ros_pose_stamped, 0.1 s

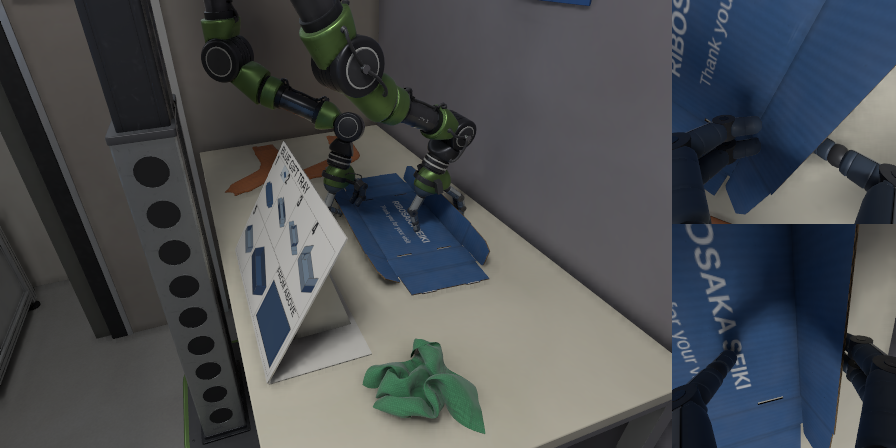R 513 -99 32, 22 -1 -97, 97 -5 22, 99, tips 0 -59 145, 12 58 147, -12 58 146. L 323 53 15, 24 10 -97, -90 -36 -26, 40, tips 0 29 129, 12 -28 131, -12 -28 131. Base. Camera -3 -937 625, 24 81 -53, 95 -30 -4
right_pose: {position: {x: 0.5130, y: -0.0993, z: 0.0316}, orientation: {x: 0.719, y: 0.686, z: 0.077, w: 0.081}}
right_gripper: {position: 0.0995}
right_thumb: {thumb_x: 0.0000, thumb_y: -0.0587, thumb_z: 0.1452}
right_index: {index_x: 0.0115, index_y: 0.0576, index_z: 0.1471}
right_middle: {middle_x: -0.0115, middle_y: 0.0581, middle_z: 0.1465}
left_pose: {position: {x: 0.3228, y: 0.0525, z: 0.0147}, orientation: {x: -0.822, y: 0.555, z: -0.072, w: 0.107}}
left_gripper: {position: 0.0401}
left_thumb: {thumb_x: 0.0000, thumb_y: 0.0291, thumb_z: 0.1290}
left_index: {index_x: 0.0115, index_y: -0.0279, index_z: 0.1305}
left_middle: {middle_x: -0.0115, middle_y: -0.0283, middle_z: 0.1305}
base: {forward: 0.0000, left: 0.0000, turn_left: 0.000}

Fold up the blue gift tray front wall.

right_pose: {position: {x: 0.5118, y: -0.1000, z: 0.0253}, orientation: {x: 0.719, y: 0.684, z: 0.084, w: 0.090}}
right_gripper: {position: 0.1013}
right_thumb: {thumb_x: 0.0000, thumb_y: -0.0606, thumb_z: 0.1453}
right_index: {index_x: 0.0115, index_y: 0.0587, index_z: 0.1469}
right_middle: {middle_x: -0.0115, middle_y: 0.0588, middle_z: 0.1471}
left_pose: {position: {x: 0.3242, y: 0.0525, z: 0.0155}, orientation: {x: -0.822, y: 0.555, z: -0.072, w: 0.107}}
left_gripper: {position: 0.0403}
left_thumb: {thumb_x: 0.0000, thumb_y: 0.0293, thumb_z: 0.1291}
left_index: {index_x: 0.0115, index_y: -0.0274, index_z: 0.1305}
left_middle: {middle_x: -0.0115, middle_y: -0.0284, middle_z: 0.1303}
